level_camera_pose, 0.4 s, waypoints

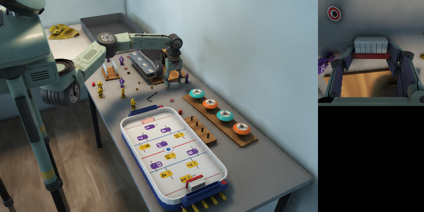R 81 819 1367, 0 100 0, -95 0 -31, 66. Base. Camera 1608, 0 59 81, 100 0 0
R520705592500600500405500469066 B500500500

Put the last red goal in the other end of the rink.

R520699591500600500405500470056
